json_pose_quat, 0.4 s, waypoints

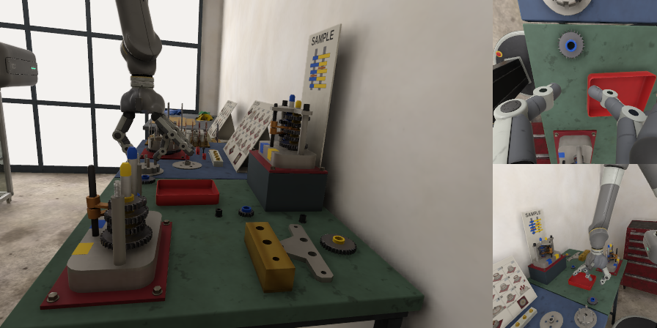R 400 127 105, 2 -3 -100, 98 -21 3, 44, tips 0 -35 176, 30 124 157, 0 32 178, -30 125 157. Base. Camera 356 -711 300, 37 89 -25, 93 -37 8
{"arm": {"position": [0.400, 0.127, 0.105], "rotation": [0.018, 0.779, 0.627, 0.000], "gripper": 0.044, "thumb": [0.000, -0.035, 0.176], "index": [0.030, 0.124, 0.157], "middle": [0.000, 0.032, 0.178], "ring": [-0.030, 0.125, 0.157]}, "base": [0.000, 0.000, 0.000]}

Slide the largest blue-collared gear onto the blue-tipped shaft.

{"arm": {"position": [0.404, 0.188, 0.069], "rotation": [0.014, 0.790, 0.613, 0.010], "index": [0.030, 0.125, 0.157]}}
